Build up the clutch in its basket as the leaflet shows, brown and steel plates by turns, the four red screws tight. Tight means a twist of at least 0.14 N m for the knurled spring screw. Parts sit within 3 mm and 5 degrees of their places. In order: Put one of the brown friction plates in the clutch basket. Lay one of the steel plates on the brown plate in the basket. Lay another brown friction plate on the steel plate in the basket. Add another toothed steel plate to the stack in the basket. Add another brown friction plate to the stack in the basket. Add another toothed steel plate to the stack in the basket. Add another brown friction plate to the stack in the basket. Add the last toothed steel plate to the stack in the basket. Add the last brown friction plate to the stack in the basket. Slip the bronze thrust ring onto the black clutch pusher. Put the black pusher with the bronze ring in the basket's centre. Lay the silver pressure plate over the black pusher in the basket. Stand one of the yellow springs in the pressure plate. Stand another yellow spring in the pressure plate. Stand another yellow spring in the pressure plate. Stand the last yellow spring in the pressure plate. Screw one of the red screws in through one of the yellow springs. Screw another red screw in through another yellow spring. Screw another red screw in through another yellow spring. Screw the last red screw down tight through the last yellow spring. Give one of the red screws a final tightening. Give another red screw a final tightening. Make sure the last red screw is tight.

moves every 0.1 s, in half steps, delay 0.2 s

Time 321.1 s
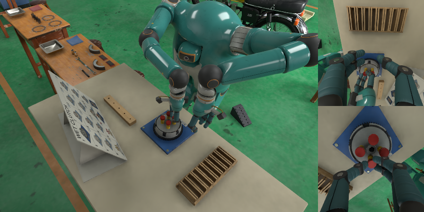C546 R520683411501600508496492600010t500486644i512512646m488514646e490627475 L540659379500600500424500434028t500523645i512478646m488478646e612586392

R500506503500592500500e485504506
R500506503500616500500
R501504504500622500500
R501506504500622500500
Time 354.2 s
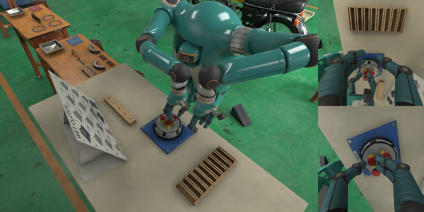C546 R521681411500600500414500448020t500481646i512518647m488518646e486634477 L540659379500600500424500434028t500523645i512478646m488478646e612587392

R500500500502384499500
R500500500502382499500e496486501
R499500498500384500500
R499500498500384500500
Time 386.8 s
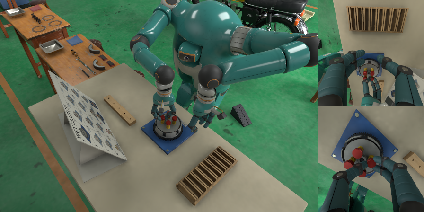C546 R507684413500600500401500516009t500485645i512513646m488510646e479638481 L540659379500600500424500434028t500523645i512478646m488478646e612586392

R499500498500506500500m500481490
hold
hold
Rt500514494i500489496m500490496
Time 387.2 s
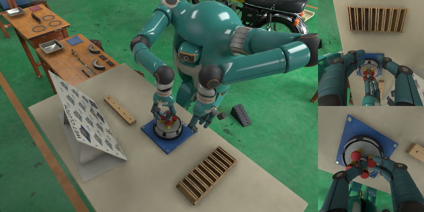C546 R507684412500600500405500532009t500485644i512512646m488510645e480639481 L540659379500600500424500434028t500523645i512478646m488478646e612586392

Rt500500501i500499500m500499500
Rt500499500i500501500m500501500
Rt500498500i500503500m500502500
Rt500498499m500502499
Rt500499499
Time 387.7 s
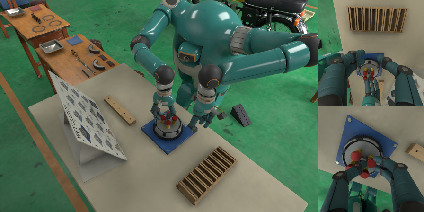C546 R507684412500600500406500533013t500482645i512514646m488511646e480638481 L540659379500600500424500434028t500523645i512478646m488478646e612586392

hold
Rm500501500
R500500500500484500500
R500500500500456500500
R500500500500436500500e493488500
R500498500500430500500
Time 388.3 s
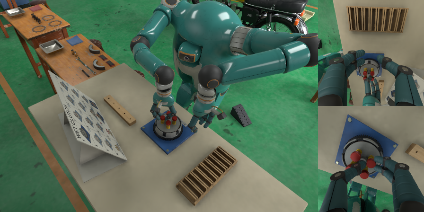C546 R507684412500600500404500529016t500481644i512516646m488514646e480638481 L540659379500600500424500434028t500523645i512478646m488478646e612586392

R500498500500446500500t500502500
R500500500500472500500
Rm500499500
hold
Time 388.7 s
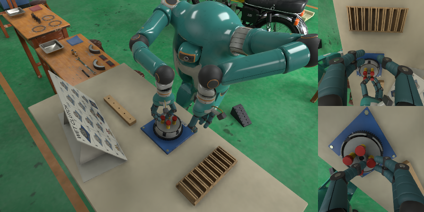C546 R507684412500600500401500484016t500481644i512516646m488514646e478636481 L540659379500600500424500434028t500523645i512478646m488478646e612587392

Rt500501500
hold
Rt500502500
Rt500498501i500496500m500502501
R498500501
hold
Rt500505499i500497499m500497499
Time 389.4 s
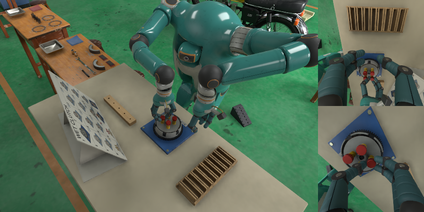C546 R507684412500600500402500481016t500482645i512515647m488514646e478636481 L540659379500600500424500434028t500523645i512478646m488478646e612587392

Rt500513495i500492496m500491496
Rt500515494i500491496m500489496
R501500502500510500500i500489496
R500500500500530500500t500515494i500487495m500490497
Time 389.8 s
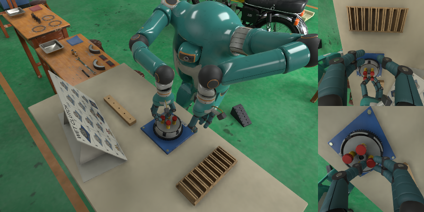C546 R507684413500600500402500481012t500483645i512513646m488512645e478637481 L540659379500600500424500434028t500523645i512478646m488478646e612587392

R500500500500542500500t500518492i500485493m500488495
R500500500500546500500t500519491i500484493m500488495
R500500500500548500500t500522489i500482492m500486494
R500500500500548500500t500525487i500480491m500483492
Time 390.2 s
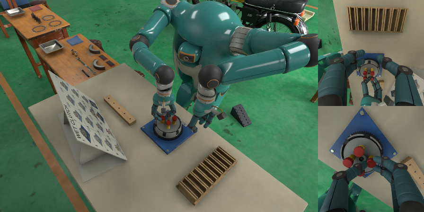C546 R507684413500600500400500503010t500484645i512512646m488510645e479637481 L540659379500600500424500434028t500523645i512478646m488478646e612587392

R500500500500538500500t500527485i500480490m500480490
R498500501500520500500
hold
hold
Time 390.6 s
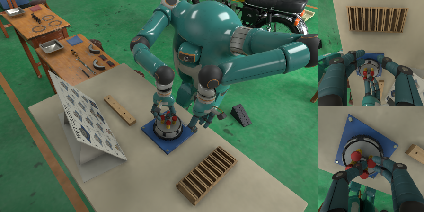C546 R507684412500600500405500531009t500485644i512511645m488511645e479639481 L540659379500600500424500434028t500523645i512478646m488478646e612587392

Rt500521490i500485493m500485493
Rt500507497i500495498m500495498
Rt500499500i500501500m500501500
Rt500498500i500502500m500502500
R501500502i500502500
R501500502m500501500
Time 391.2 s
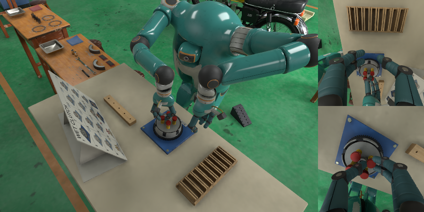C546 R507684412500600500405500532012t500482645i512512646m488512645e479639481 L540659379500600500424500434028t500523645i512478646m488478646e612587392

R500500500500496500500
R500500500500472500500e496490501
R500500500500444500500
R498498501500432500500
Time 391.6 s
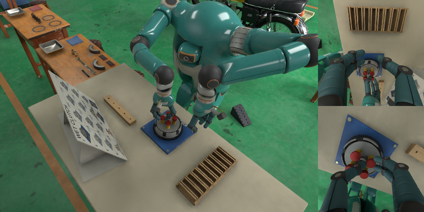C546 R507684412500600500404500529015t500481645i512514646m488513645e479639481 L540659379500600500424500434028t500523645i512478646m488478646e612587392

R498498501502434499500
R500500500500458500500i500499499
Rt500501499
R500500500500498500500
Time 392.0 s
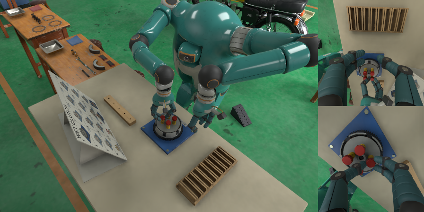C546 R506684413500600500401500484015t500481645i512515646m488513645e478637481 L540659379500600500424500434028t500523645i512478646m488478646e612587392

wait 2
Rt500497501i500502501m500499501
Ri500503501m500498501
hold
Rm500496501
Rm500498500
Rt500510497i500492498m500493497
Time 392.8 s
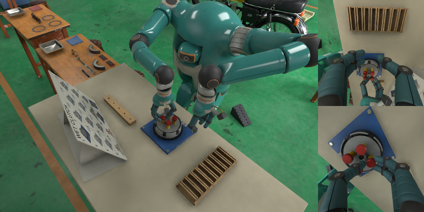C546 R506684413500600500402500481018t500479645i512517646m488512647e478637481 L540659379500600500424500434028t500523645i512478646m488478646e612587392

Rt500521491i500484494m500485492
Rt500528486i500478490m500478488
R501500502500504500500t500520491i500486494m500483492
R500498500500520500500t500517493i500487495m500485493
R500498500500536500500
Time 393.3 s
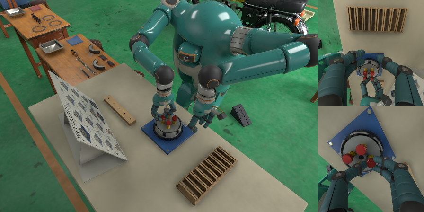C546 R507684413500600500402500481010t500484644i512513645m488509646e478637481 L540659379500600500424500434028t500523645i512478646m488478646e612587392

R502500499500546500500t500518492i500486495m500484493
R502500499500548500500t500521490i500484493m500482492
R502500499500548500500t500523488i500481491m500480490
R499500498500544500500t500525487m500479490e500498500
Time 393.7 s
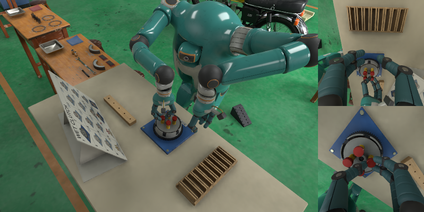C546 R507684413500600500400500503009t500484644i512513645m488509645e479638481 L540659379500600500424500434028t500523645i512478646m488478646e612587392

R499500498500528500500i500481491
R499500498500512500500
hold
hold
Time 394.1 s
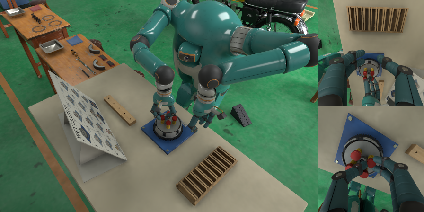C546 R507684413500600500405500531009t500485644i512512645m488508646e479638481 L540659379500600500424500434028t500523645i512478646m488478646e612587392

Rt500513494i500490496m500489495
Rt500501500i500499500m500499500
Rt500499500i500501500m500501500
Rt500498500i500502500m500502500
hold
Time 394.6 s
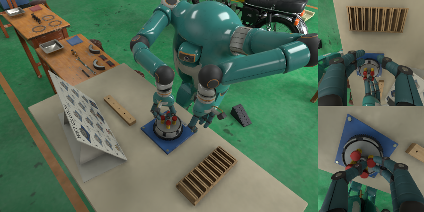C546 R507684413500600500405500532011t500483644i512513645m488510646e479638481 L540659379500600500424500434028t500523645i512478646m488478646e612587392

hold
R500500500500486500500
R500500500500458500500
R500500500500436500500
R500500500499430498500
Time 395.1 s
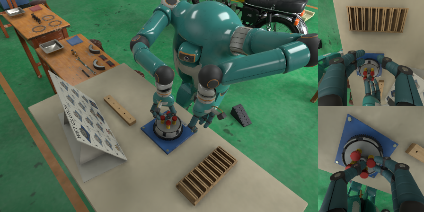C546 R507684413500600500404500529015t500481644i512515645m488511646e479638481 L540659379500600500424500434028t500523645i512478646m488478646e612587392

R500500500499444498500
R500500500500472500500
hold
Ri500499499
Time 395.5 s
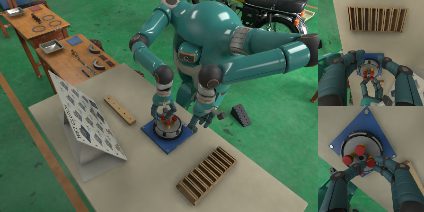C546 R507684413500600500401500484015t500481644i512515645m488511646e478637481 L540659379500600500424500434028t500523645i512478646m488478646e612587392

Rm500499499
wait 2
Rt500502502i500503502m500502501
R502500499
hold
Rt500505500
Rt500501500i500499500
R499500498t500509496i500493497m500493497
R499500498t500515493i500487495m500488495
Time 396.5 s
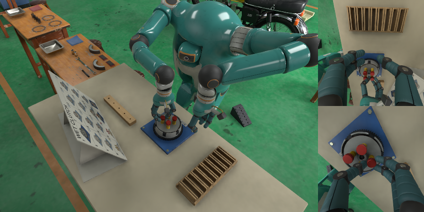C546 R507684413500600500402500481014t500484646i512517646m488513646e479637481 L540659379500600500424500434028t500523645i512478646m488478646e612587392

Rt500521489i500484493m500483493
R499500498500510500500t500523488i500484493m500482492
R499498498500530500500t500525486i500482492m500481491
R499498498500544500500t500528484i500480491m500479490
R499498498498548501500
R499498498498548501500t500527485i500481492e500498500
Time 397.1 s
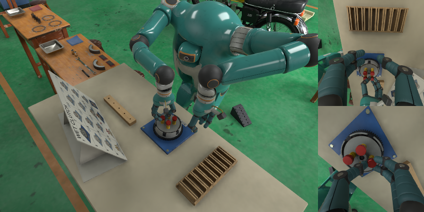C546 R507684413500600500400500490009t500486645i512514645m488511645e479637481 L540659379500600500424500434028t500523645i512478646m488478646e612587392

R499498498500548500500
R499498498500538500500
R498500501500520500500
R498500501500508500500
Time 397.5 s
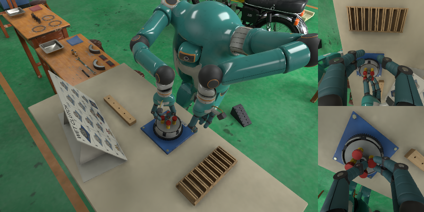C546 R507684412500600500403500524009t500486645i512513645m488511646e479638481 L540659379500600500424500434028t500523645i512478646m488478646e612586392

hold
hold
Rt500514493i500491496m500488495
Rt500501500i500499500m500499500
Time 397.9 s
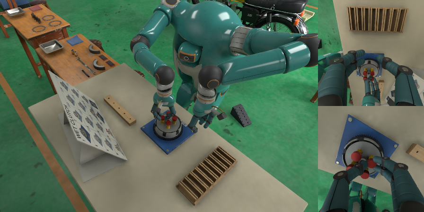C546 R507684412500600500405500532009t500486645i512512645m488511646e479638481 L540659379500600500424500434028t500523645i512478646m488478646e612586392

Rt500499500i500502500m500501500
Rt500498500i500503500m500502500
Ri500503500m500502500
hold
hold
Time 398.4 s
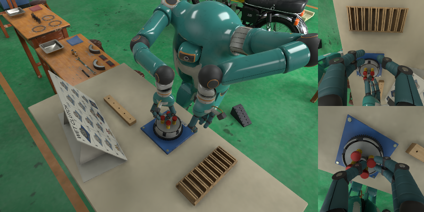C546 R507684412500600500405500533015t500482645i512515645m488514646e479638481 L540659379500600500424500434028t500523645i512478646m488478646e612586392

hold
R500500500500484500500i500499500
R500500500500456500500
R500498500500436500500t500500499
R500498500500430500500
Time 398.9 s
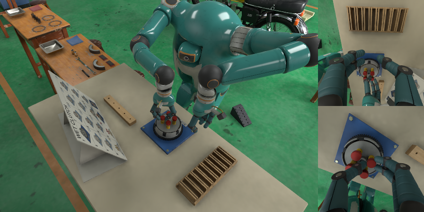C546 R507684412500600500403500524016t500482645i512516646m488515646e479638481 L540659379500600500424500434028t500523645i512478646m488478646e612586392

R500498500500446500500
R500500500500474500500
hold
hold
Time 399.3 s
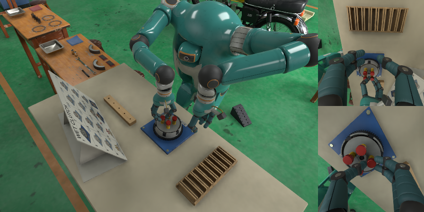C546 R507684412500600500402500482016t500482644i512516646m488515646e479637481 L540659379500600500424500434028t500523645i512478646m488478646e612586392

Rt500501501i500498501m500496500
R498500501t500502501i500497501
Rm500495500
Rt500503499i500497499m500497499
Rt500515493i500489495m500489495
Rt500525487i500481491m500481490
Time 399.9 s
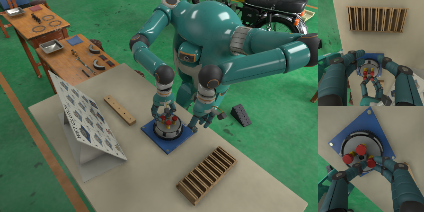C546 R507684412500600500402500481014t500482645i512514647m488512647e479637481 L540659379500600500424500434028t500523645i512478646m488478646e612586392

R500500500500502500500t500527485i500479490m500479489
R500500500500518500500t500527485i500479490m500479489
R500498500500538500500m500479490
R500498500500546500500t500526486e500498500
R500500500500548500500
